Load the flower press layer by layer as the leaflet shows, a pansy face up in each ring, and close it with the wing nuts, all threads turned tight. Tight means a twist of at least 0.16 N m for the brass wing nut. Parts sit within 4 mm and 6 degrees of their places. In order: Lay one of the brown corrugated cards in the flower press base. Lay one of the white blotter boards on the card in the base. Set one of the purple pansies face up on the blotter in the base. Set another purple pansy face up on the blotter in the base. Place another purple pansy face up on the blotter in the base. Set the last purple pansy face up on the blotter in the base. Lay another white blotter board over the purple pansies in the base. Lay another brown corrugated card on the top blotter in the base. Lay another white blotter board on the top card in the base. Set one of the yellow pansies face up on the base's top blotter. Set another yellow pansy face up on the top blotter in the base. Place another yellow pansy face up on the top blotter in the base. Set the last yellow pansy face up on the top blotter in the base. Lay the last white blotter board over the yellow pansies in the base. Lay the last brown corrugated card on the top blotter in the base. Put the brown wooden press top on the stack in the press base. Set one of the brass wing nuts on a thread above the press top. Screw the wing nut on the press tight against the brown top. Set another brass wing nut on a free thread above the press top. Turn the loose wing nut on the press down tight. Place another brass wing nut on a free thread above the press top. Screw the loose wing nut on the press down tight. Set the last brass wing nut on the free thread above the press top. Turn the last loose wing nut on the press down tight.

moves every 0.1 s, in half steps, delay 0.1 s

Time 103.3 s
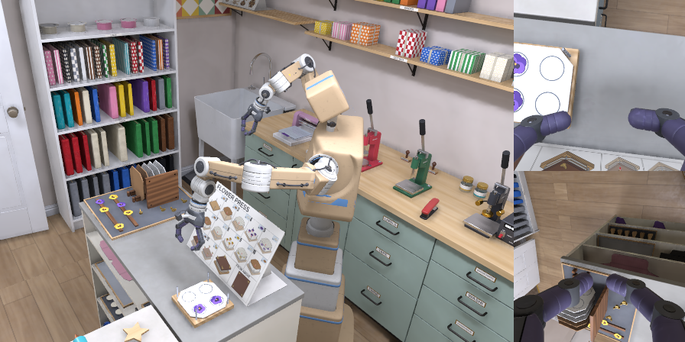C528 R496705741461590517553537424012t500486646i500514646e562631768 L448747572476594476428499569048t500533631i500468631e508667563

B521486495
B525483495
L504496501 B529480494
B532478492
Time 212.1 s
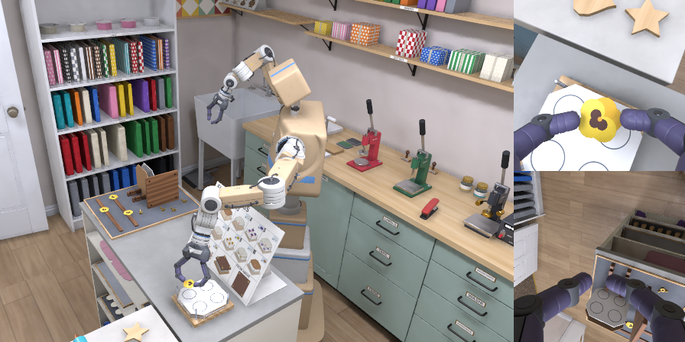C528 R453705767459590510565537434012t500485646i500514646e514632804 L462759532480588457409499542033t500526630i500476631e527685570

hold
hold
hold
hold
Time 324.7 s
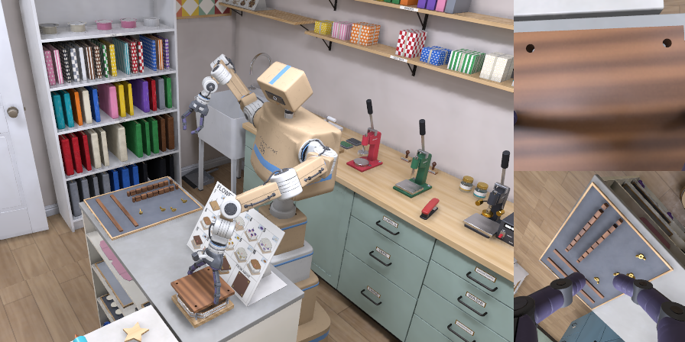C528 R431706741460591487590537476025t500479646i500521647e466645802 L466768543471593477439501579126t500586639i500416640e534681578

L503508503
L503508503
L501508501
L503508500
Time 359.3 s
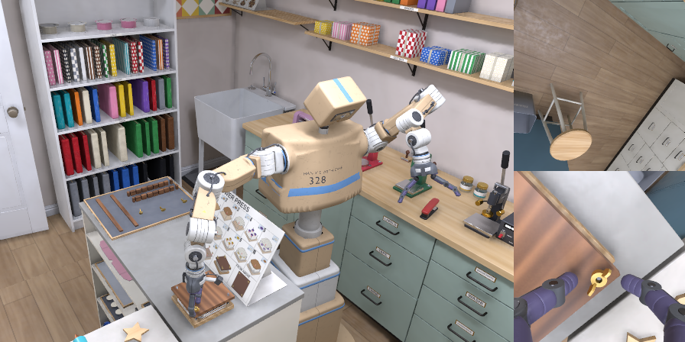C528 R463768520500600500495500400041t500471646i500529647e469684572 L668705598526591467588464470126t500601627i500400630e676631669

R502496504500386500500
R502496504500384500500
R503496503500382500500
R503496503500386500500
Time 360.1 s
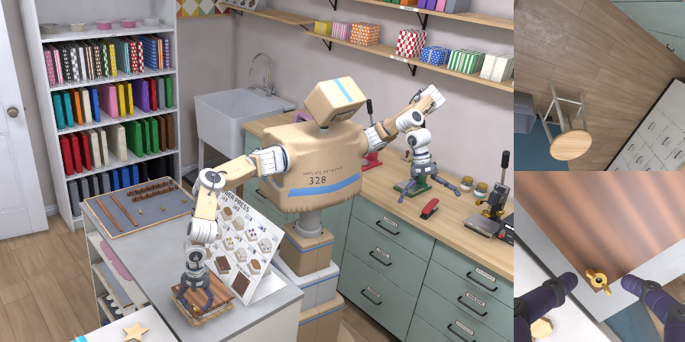C528 R463768521500600500598500520041t500471646i500529647e469681572 L668705598526591467588463470126t500601627i500400630e676631669

R502496504500386500500
R500496503500384500500e503502494
R501496501500384500500
R500496503500384500500e503506494
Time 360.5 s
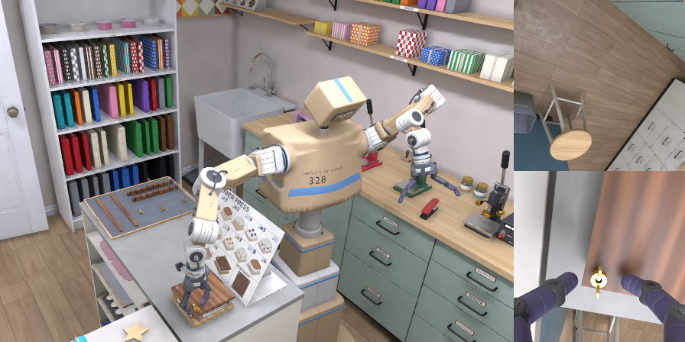C528 R463768520500600501552499586041t500471646i500529647e470681571 L668705598526591467588463470126t500601627i500400630e676631668

R502496504499382499500
R500496506500384500500
R502496504499384501500
R502496504500386500500e501504496
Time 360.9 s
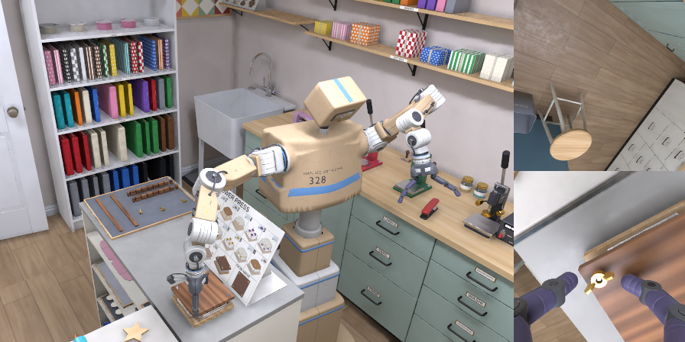C528 R463768521500600501479499598041t500471646i500529647e469681571 L668705598526591467588463470126t500601627i500400630e676631669

R502496504500386500500
R502496504500384500500
R500496503500384500500
R502496504499394499500
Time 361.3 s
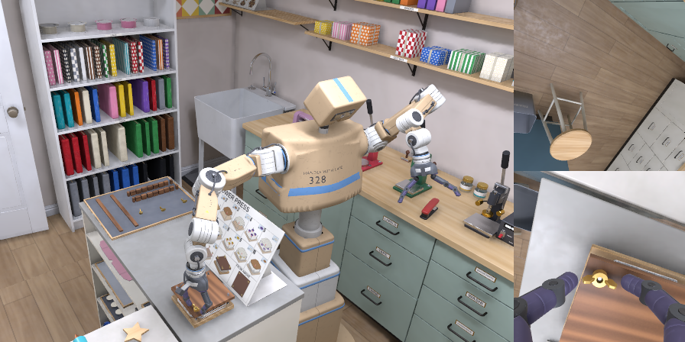C528 R463768520499600500408499540041t500471646i500529647e469680572 L668705598526591467588463470126t500601627i500400630e676631668

R502496504499432499500
R500496506500474500500
R500496503
R500496503500500500500
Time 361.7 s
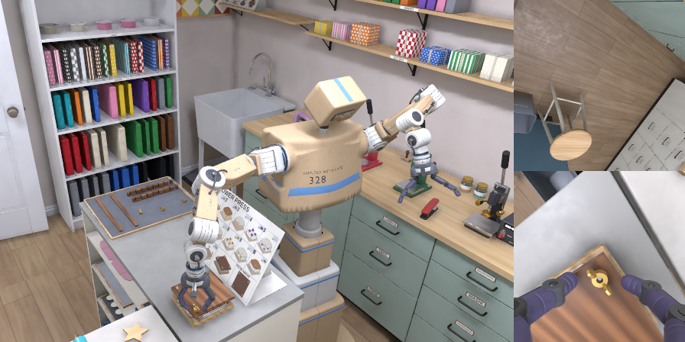C528 R463768521500600500400500500041t500471646i500529647e469680572 L668705598526591467588463470126t500601627i500400630e676631668

hold
R502496504
Rt500504500i500495500
hold
R502498504t500504500i500495500
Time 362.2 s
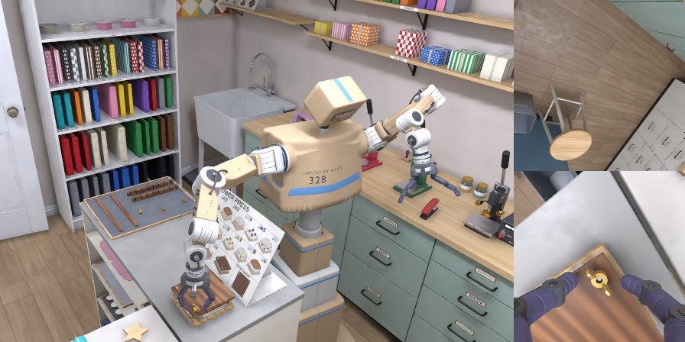C528 R463768520500600500400500500037t500473646i500527647e469680572 L668705598526591467588463470126t500601627i500400630e676631668

R502500504t500504501i500495500
R502500504t500504501i500495500
Rt500504500i500495500
Rt500506500i500495500
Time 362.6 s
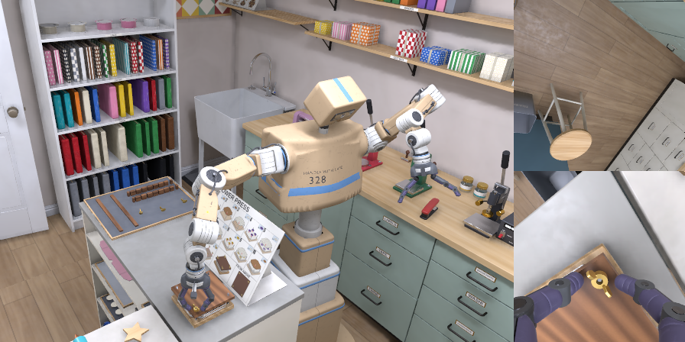C528 R463768520500600500400500500026t500478646i500521647e469680572 L668705598526591467588463470126t500601627i500400630e676631668

Rt500506500i500495500
Rt500505500i500495500
Rt500506500i500495500
Rt500506500i500495500
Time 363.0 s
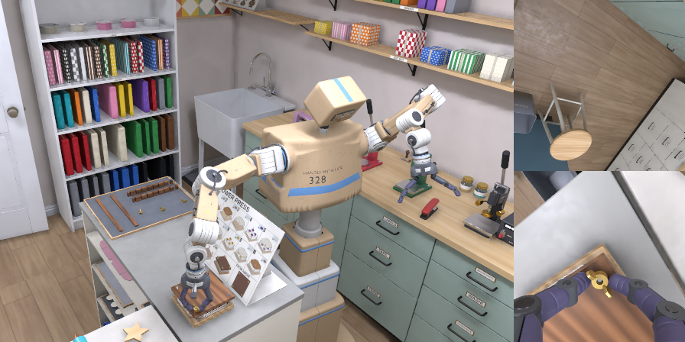C528 R463768521500600500400500500015t500484646i500516647e469680572 L668705598526591467588463470126t500601627i500400630e676631668

Rt500503499i500495499
Rt500509496i500486494
Rt500515492i500477488
R500498503500508500500t500517491i500474486
R502496504500548500500t500518491i500474487
R502496504499590501500i500475488
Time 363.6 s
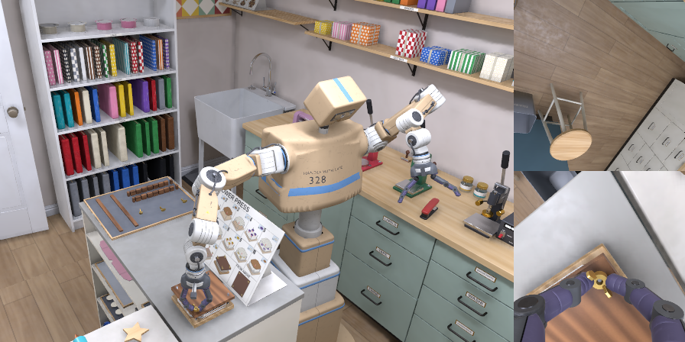C528 R463768520500600500400500502010t500487646i500513646e469680572 L668705598526591467588463470126t500601627i500400630e676631668

R502496504499612501500t500517492
R502496504500614500500
R502496504500616500500
R502496504500618500500
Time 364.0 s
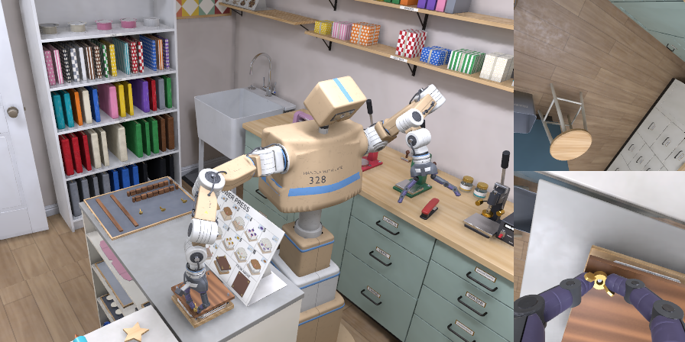C528 R463768520500600500427500568009t500487646i500513646e469682572 L668705598526591467588463470126t500601627i500400630e676631668

R502496504500618500500
R502494504500618500500
R502494504500618500500
R502496504500616500500
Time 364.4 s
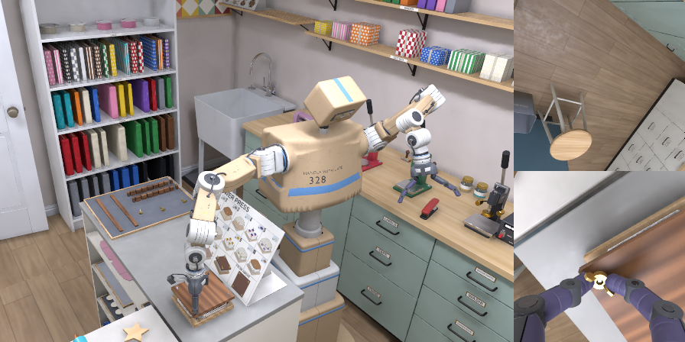C528 R463768520500600500504500600009t500487646i500513646e469684571 L668705598526591467588463470126t500601627i500400630e676631668

R502496504500616500500
R502496504500618500500e504498496
R502496504500620500500
R502494504500618500500
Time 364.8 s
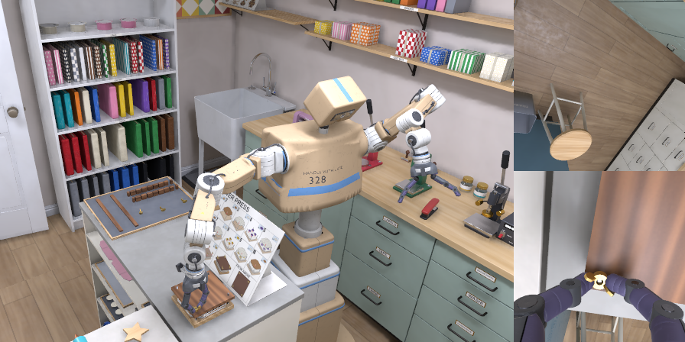C528 R463769520500600500577499563009t500487646i500513646e469685571 L668705598526591467588464470126t500601627i500400630e676631669

R502494504500616500500
R502496504500616500500e503496497
R502496504500616500500
R503494503500616500500
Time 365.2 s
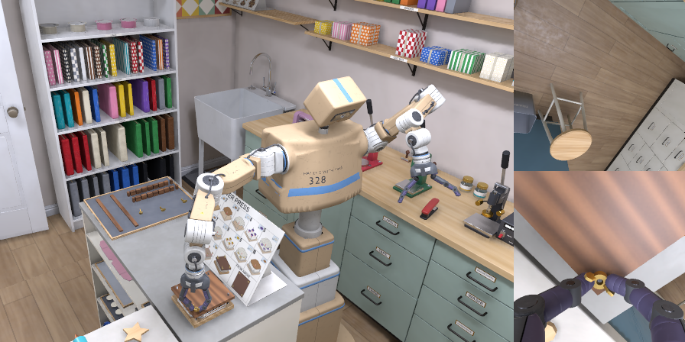C528 R463769521500600500598500482009t500487646i500513646e469685572 L668705598526591467588463470126t500601627i500400630e676631669

R503494503500616500500e507502496
R502494504500616500500
R502496504500618500500e501494496
R502496504500616500500
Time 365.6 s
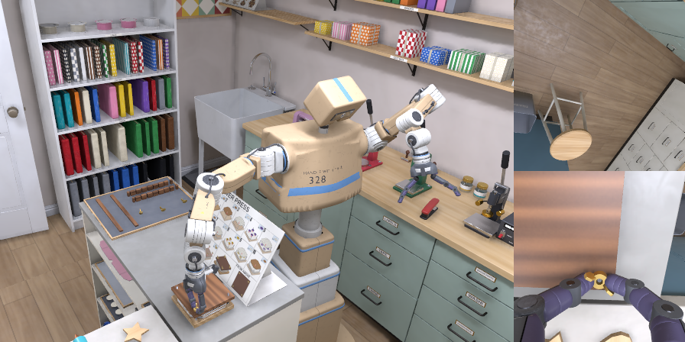C528 R463768520500600500551500414009t500487646i500513646e469686571 L668705598526591467588463470126t500601627i500400630e676630668

R502494504500616500500
R502494504500616500500
R502494504500618500500e503496497
R502494504499618501500
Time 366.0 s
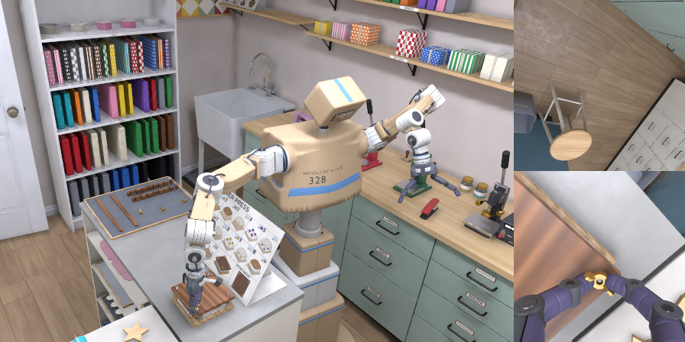C528 R463769520500600500470500405009t500487646i500513646e469686571 L668705598526591467588463470126t500601627i500400630e676631669

R502494504499614501500
R502496504500608500500
R502494504500570500500
R502494504500526500500
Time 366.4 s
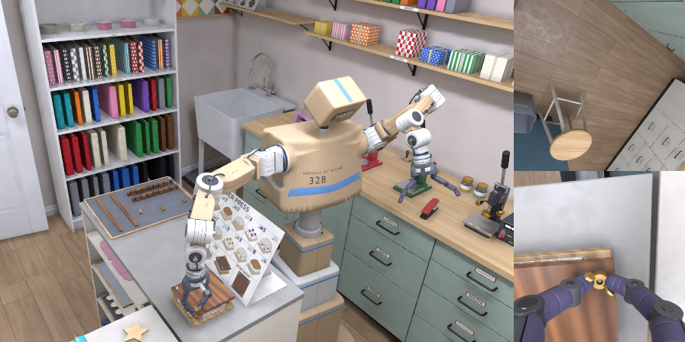C528 R463769520500600500409500459009t500487646i500513646e468686572 L668705598526591467588463470126t500601627i500400630e676631669

hold
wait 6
Rt500509497i500487495
Rt500501500i500499500
Rt500498500i500502500
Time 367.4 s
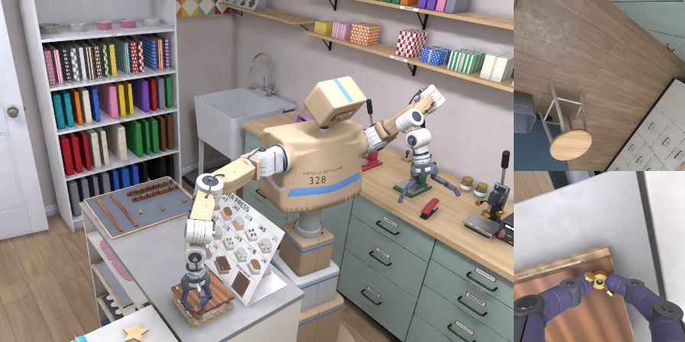C528 R463768520500600500405500469010t500486646i500513646e469686572 L668705598526591467588463470126t500601627i500400630e676631669

R502494504t500496500i500504500
Rt500490499i500510499
Rt500485499i500515499
Rt500489500i500512500
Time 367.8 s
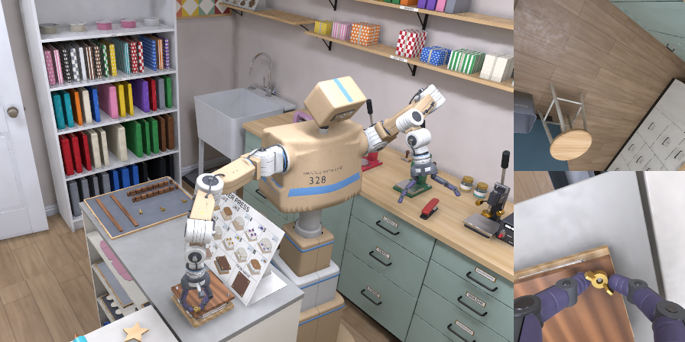C528 R463768521500600500405500469019t500482646i500518647e469686572 L668705598526591467588463470126t500601627i500400630e676631669

Rt500495500i500506500
hold
hold
R502496504500474500500
